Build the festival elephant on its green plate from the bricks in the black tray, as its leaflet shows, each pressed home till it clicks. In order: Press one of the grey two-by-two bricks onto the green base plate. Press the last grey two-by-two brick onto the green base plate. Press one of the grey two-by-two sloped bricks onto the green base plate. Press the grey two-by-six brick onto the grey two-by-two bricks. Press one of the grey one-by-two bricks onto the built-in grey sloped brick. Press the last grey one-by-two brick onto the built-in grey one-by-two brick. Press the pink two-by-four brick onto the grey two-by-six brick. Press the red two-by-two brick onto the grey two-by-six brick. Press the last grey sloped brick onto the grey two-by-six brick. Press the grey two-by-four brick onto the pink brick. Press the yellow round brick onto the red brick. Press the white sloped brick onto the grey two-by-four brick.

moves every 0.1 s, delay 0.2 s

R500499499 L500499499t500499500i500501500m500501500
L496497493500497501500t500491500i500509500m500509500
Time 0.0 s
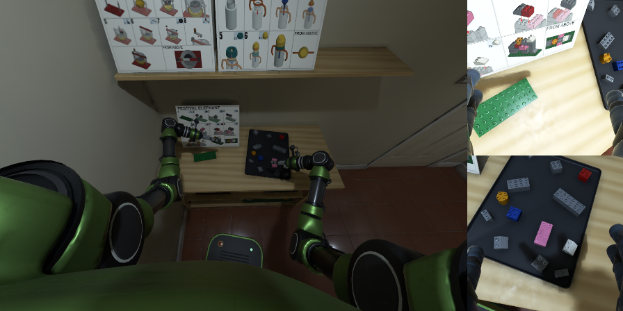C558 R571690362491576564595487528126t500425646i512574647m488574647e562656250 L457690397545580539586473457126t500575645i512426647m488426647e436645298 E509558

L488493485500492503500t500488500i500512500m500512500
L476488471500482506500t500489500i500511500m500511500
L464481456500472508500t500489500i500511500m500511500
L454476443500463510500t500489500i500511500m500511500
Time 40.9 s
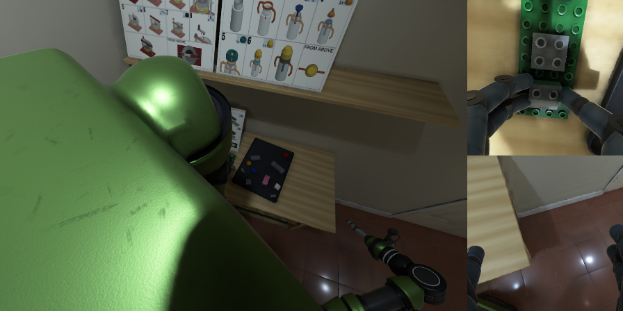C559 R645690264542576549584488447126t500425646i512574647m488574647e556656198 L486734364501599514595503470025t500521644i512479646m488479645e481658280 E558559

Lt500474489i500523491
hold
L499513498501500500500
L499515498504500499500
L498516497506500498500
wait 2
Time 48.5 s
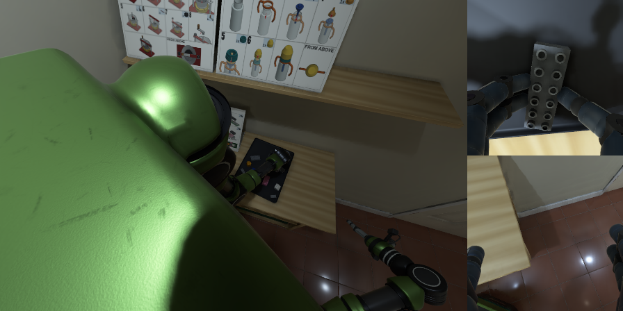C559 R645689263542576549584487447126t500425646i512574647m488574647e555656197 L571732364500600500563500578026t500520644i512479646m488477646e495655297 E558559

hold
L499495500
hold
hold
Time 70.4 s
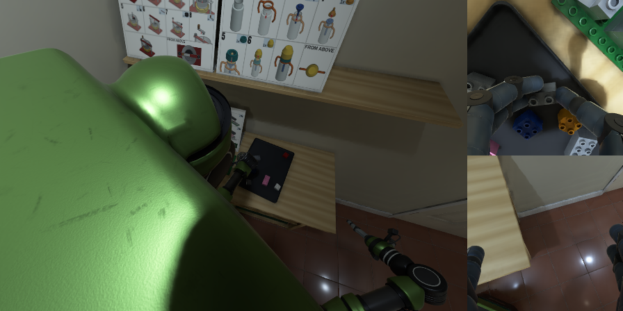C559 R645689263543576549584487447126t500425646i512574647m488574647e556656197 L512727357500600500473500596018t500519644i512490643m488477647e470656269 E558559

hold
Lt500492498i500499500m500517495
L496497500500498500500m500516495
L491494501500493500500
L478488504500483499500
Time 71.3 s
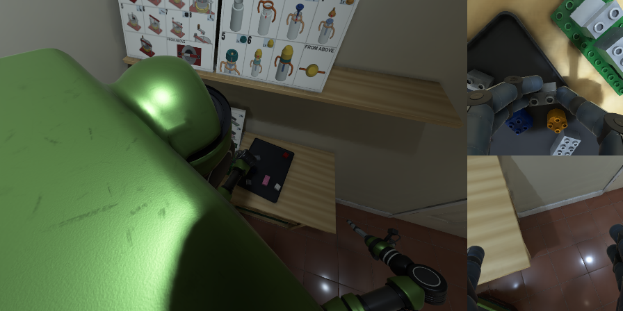C559 R645689263543576549584487447126t500425646i512574647m488574647e556656197 L504722359501600500454501589019t500520645i512489644m488477647e471656268 E558559

L454500507499467499500t500494498i500499500
L470505504499478500500i500498500
L484506501m500513496
L493503500i500499500
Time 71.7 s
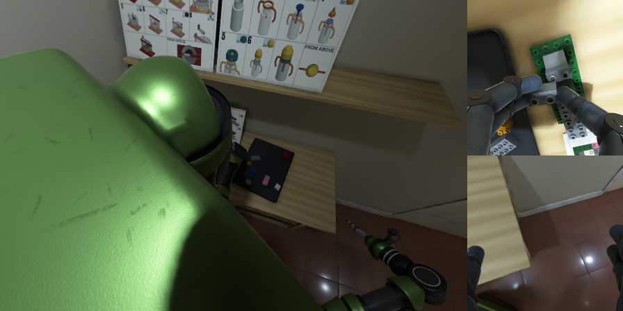C559 R645689263542576549584487447126t500425646i512574647m488574647e556656197 L489719362503600500423503564020t500520645i512488644m488478647e475656268 E558559

L497501500500498500500t500492498i500501500m500514496
Lt500491497i500502499m500515495
hold
hold
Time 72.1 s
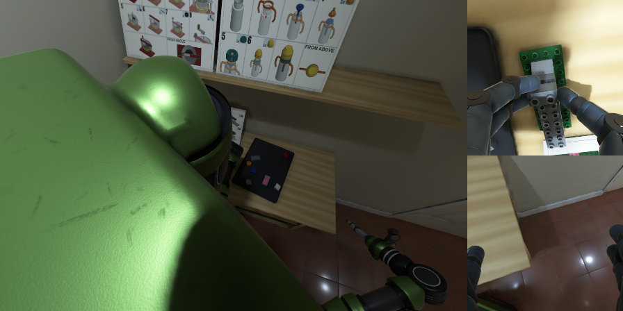C559 R645689263543576549584487447126t500425646i512574647m488574647e556656197 L485721362503600499417503556021t500520645i512487644m488478647e476656269 E558559

L500502500500501502500
L501504500501502503500
L501506499
L501506499500501502500t500488496i500503499m500518494
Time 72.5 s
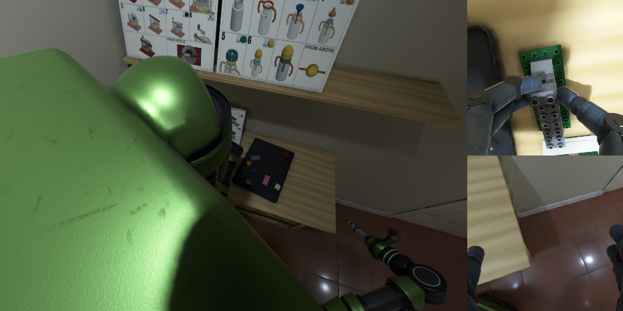C559 R645689263543576549584487447126t500425646i512574647m488574647e556656197 L485721362502600500417502556020t500520645i512488644m488478647e476656270 E558559

L500505499500500501500t500480492i500509497m500524491
Lt500476489i500512495m500528488
L499502499t500476489m500529488
L499502499i500506497m500530487
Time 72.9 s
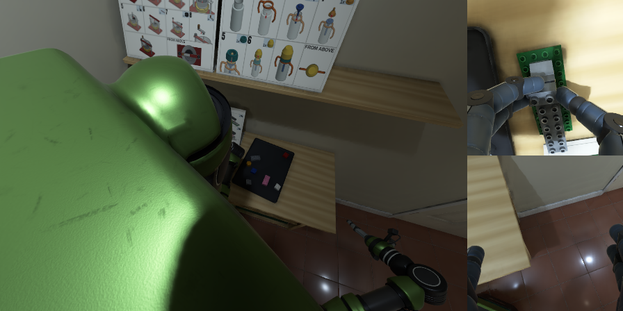C559 R645689263543576549584487447126t500425646i512574647m488574647e556656197 L485723362500600500418500557016t500518644i512493642m488477647e476657270 E558559

L499504499t500479491i500502500m500532487
L499506499
L500507499
L500508499i500501499m500533486
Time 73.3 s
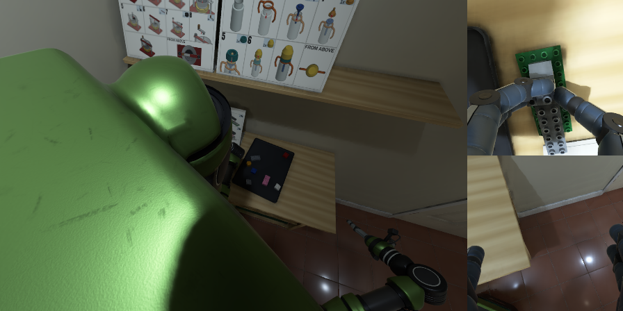C559 R645689263543576549584487447126t500425646i512574647m488574647e556656197 L485723362500600500418500557012t500517644i512500639m488476647e476657270 E558559

L499509499498500497500
L498510500497500496500
L498509500497500496500
Lt500476488i500500501m500527490
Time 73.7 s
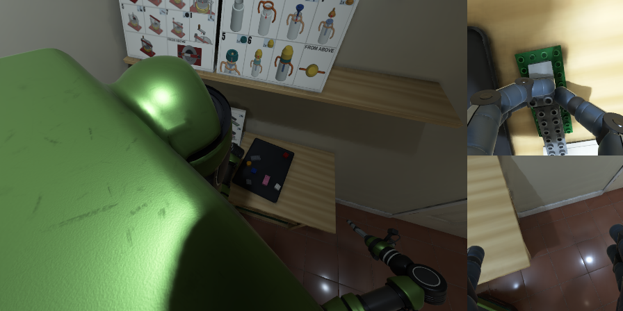C559 R645689264543576549584488447126t500425646i512574647m488574647e556656198 L485724363501600500418501557011t500517644i512501639m488477647e476657271 E558559

hold
L500508499
hold
hold
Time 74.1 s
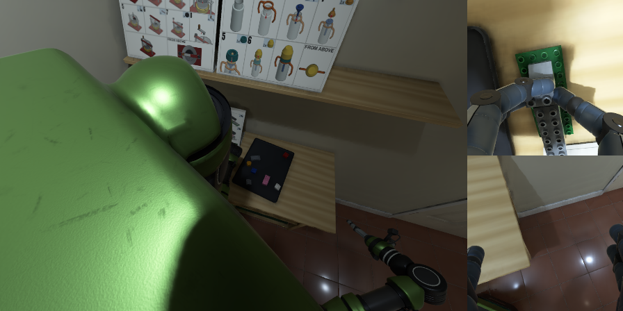C559 R646689264543576549584487447126t500425646i512574647m488574647e556656198 L485725363504600498418505557011t500515643i512500640m488475646e477657272 E558559

L500503499
L499500499500500500500t500483493m500523494
L499500500t500494498m500508499
L499500500t500501500i500499500m500499500
Lt500502500i500498500m500498500
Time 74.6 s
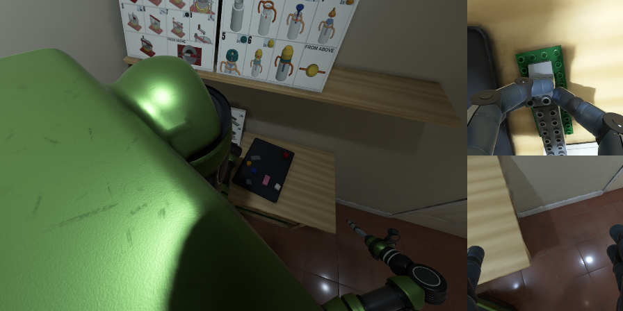C559 R645689263543576549584487447126t500425646i512574647m488574647e556656197 L485724363505600498418505557011t500515643i512500640m488474647e477657271 E558559

Lt500503500i500496500m500498500
Lt500504500i500495501m500497500
L499500499t500508501i500481504
Lt500507502i500481505m500498499
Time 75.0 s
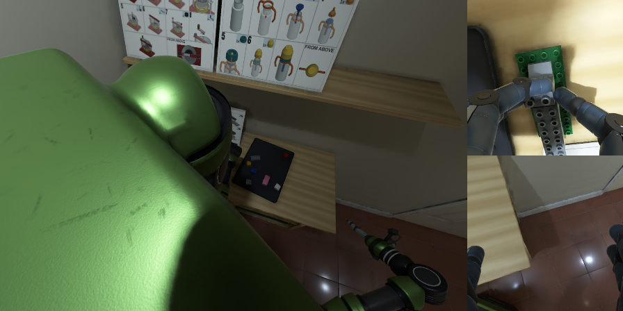C559 R645689263543576549584487447126t500425646i512574647m488574647e556656197 L485724363505600498418505557018t500519643i512497640m488471647e476657271 E558559

Li500483505m500501499
Li500490503m500503499
L499498499t500504501i500492502m500502500
L499493499
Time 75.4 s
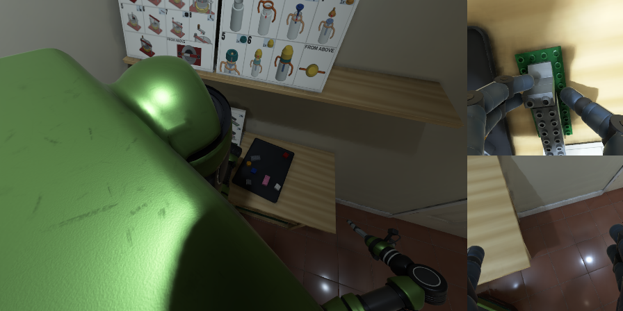C559 R645689263543576549584487447126t500425646i512574647m488574647e556656197 L485725363504600498418505557034t500525645i512479645m488470646e476657271 E558559

L501486499500501500500t500506501i500493501m500498501
L510478498501508501500t500513500i500487500m500489500
L524474495502517502500t500517500i500482500m500484500
L546480489503531503500
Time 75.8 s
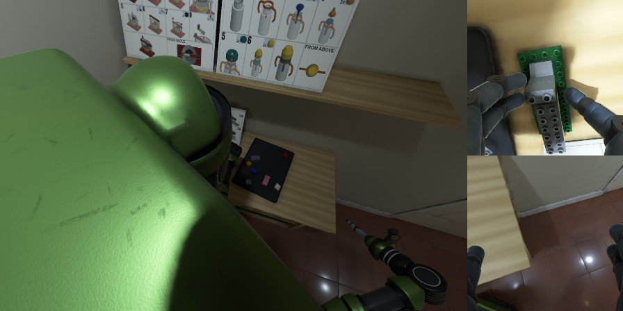C559 R645689263543576549584487447126t500425646i512574647m488574647e556656197 L485722362504600498418505557042t500530646i512472647m488471647e476657270 E558559

L565490483503543503500i500491500
L577503476502550501500
L582511472500552499500
L584516469499552499500t500501500
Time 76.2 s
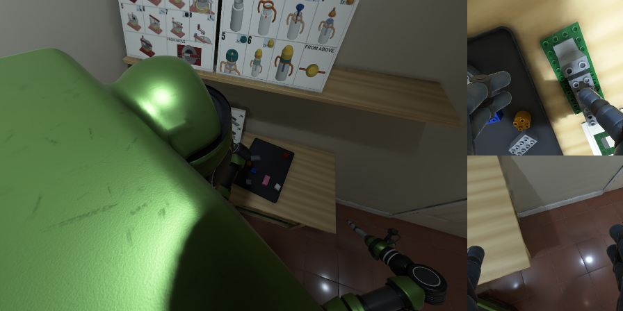C559 R645689263543576549584487447126t500425646i512574647m488574647e556656197 L499716359500600500442500581072t500545645i512456647m488456647e473656268 E558559

L584517468499552499500
L585517467500552499500
L582516468500550499500
L569513473500542499500
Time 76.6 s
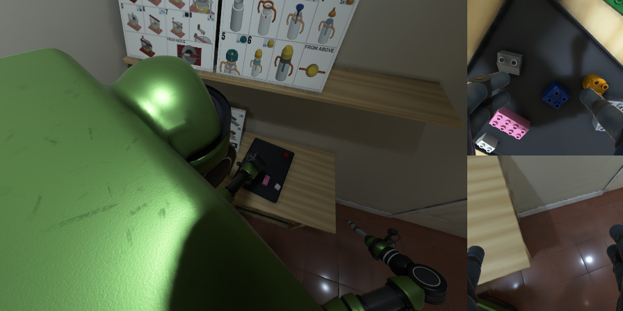C559 R645689263543576549584487447126t500425646i512574647m488574647e556656197 L526721350499600500495500600073t500546645i512455647m488456647e468656271 E558559

L552510479500532499500
L531506487500519499500
hold
hold
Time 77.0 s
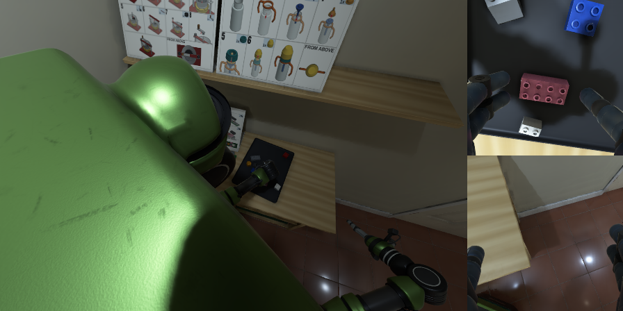C559 R645689263543576549584487447126t500425646i512574647m488574647e556656197 L548725342499600500541500591073t500546645i512455647m488456647e470657278 E558559

hold
hold
L499500500500500499500
hold
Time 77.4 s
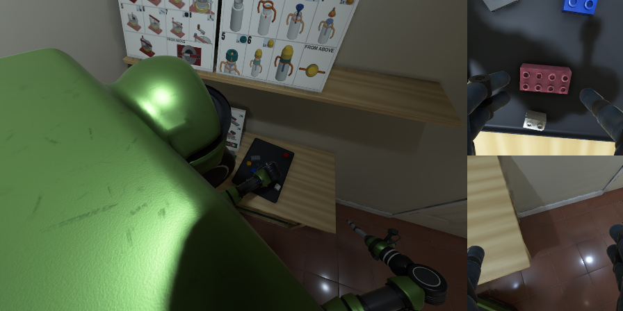C559 R645689263543576549584487447126t500425646i512574647m488574647e556656197 L550726341499600500543500590073t500546645i512455647m488456647e471657278 E558559

hold
hold
L499504499
L500509499
L500515499
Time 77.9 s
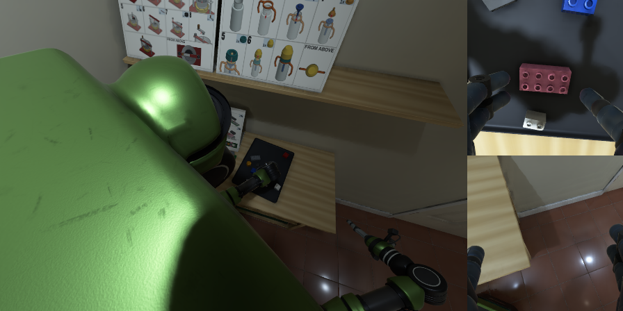C559 R645689263542576549584487447126t500425646i512574647m488574647e556656197 L550726342500600500543500590073t500546645i512455647m488456647e471657278 E558559

L500519500
L499519499
L500515500t500496500i500504500m500504500
L499509499t500495500i500505500m500505500
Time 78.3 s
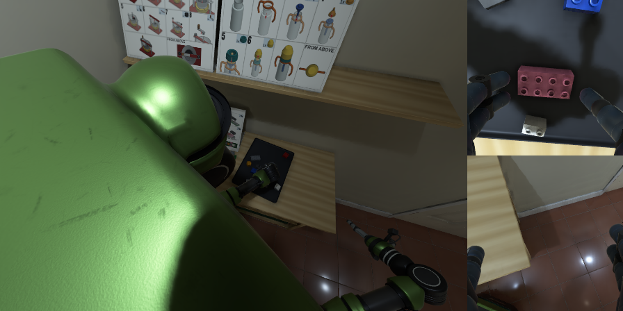C559 R645689263543576549584487447126t500425646i512574647m488574647e556656197 L550730341500600500543500590073t500546645i512455647m488456647e471657279 E558559

Lt500495500m500505500
Lt500495500i500505500m500505500
L499500500t500495500i500505500m500505500
Lt500499500i500501500m500501500
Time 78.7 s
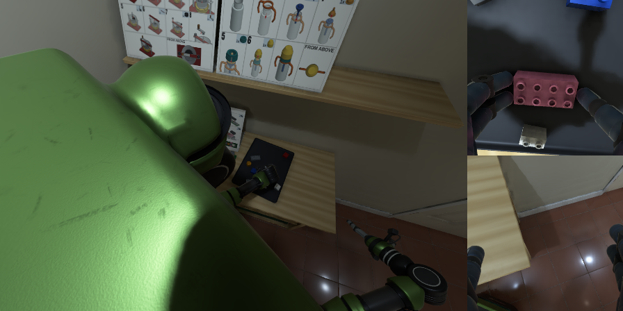C559 R645689263543576549584487447126t500425646i512574647m488574647e556656197 L550734341500600500543500590065t500541645i512460647m488460647e472657279 E558559

Lt500489498i500508499m500508499
Lt500478495i500516497m500517497
L499498499t500471492i500522495m500523495
L499492499t500475494i500520496m500521496
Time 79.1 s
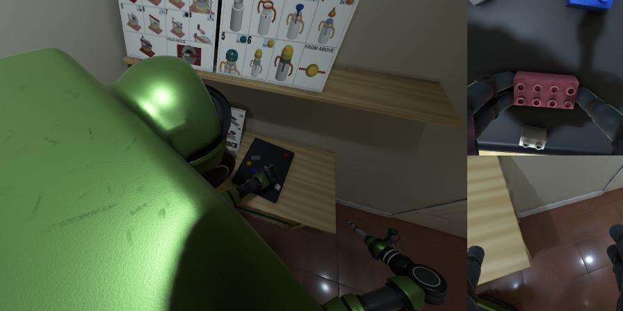C559 R645689263543576549584487447126t500425646i512574647m488574647e556656197 L550734341500600500543500590060t500538645i512462647m488462647e472657279 E558559

L499486499
L499479500t500479496i500518497m500519497
L499476500t500481496i500517497m500517497
L500481500t500483497i500516498
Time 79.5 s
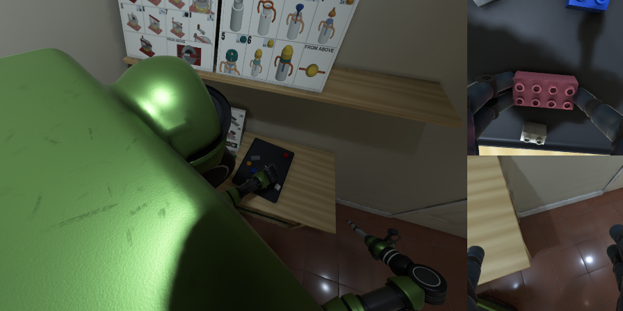C559 R645689263543576549584487447126t500425646i512574647m488574647e556656197 L550731341500600500543500590058t500537645i512462646m488462646e471657279 E558559

Li500515498m500516498
L499496499t500484498m500515498
hold
Li500514498
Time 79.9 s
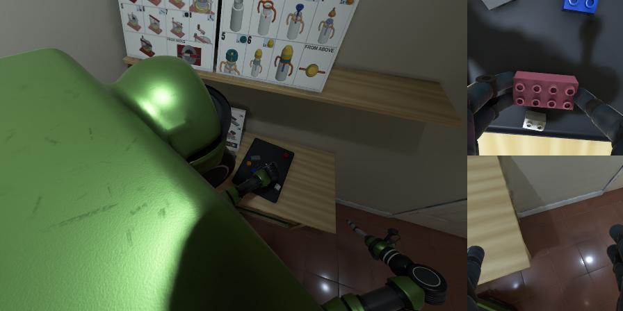C559 R645689263543576549584487447126t500425646i512574647m488574647e556656197 L550726341500600500543500590058t500537645i512462646m488462646e471657278 E558559

hold
L496498501500498500500
L491496505500493500500
L479493513500483500500
L463490522499470500500
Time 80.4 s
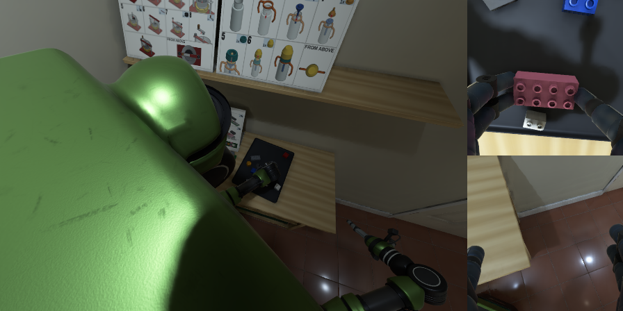C559 R645689263543576549584487447126t500425646i512574647m488574647e556656197 L549726342500600500541500591058t500538645i512463647m488463646e471657278 E558559

L448488530499459500500
L438488536499451500500
L433488539500446500500
L432488541501444500500
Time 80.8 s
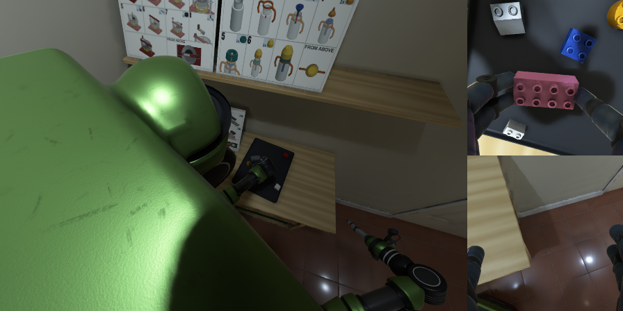C559 R645689263542576549584487447126t500425646i512574647m488574647e556656197 L535723350501600499504501600058t500538645i512463647m488463646e470657276 E558559

L432488542501443501500
L432489542502443501500
L432491538502444502500
L431493531501444502500
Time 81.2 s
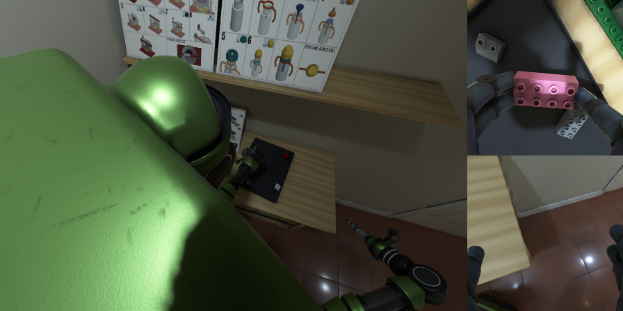C559 R645689263542576549584487447126t500425646i512574647m488574647e556656197 L514719363502600500446501584058t500538645i512463647m488463646e475657277 E558559

L436494523500451502500
L447496514499461502500
L464498508499474501500
L480499502
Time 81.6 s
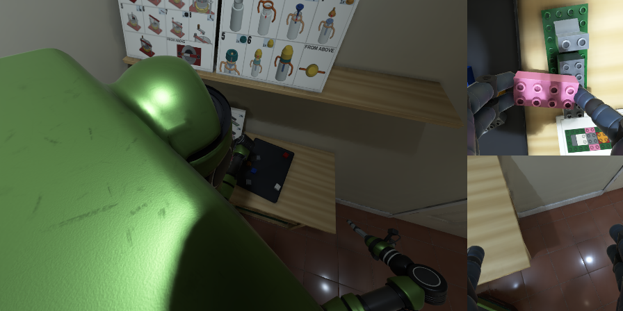C560 R645689263542576549584487447126t500425646i512574647m488574647e556656197 L494717371501600501410500543058t500538645i512463647m488463646e479658283 E558559

hold
L497499500500498501500
hold
hold
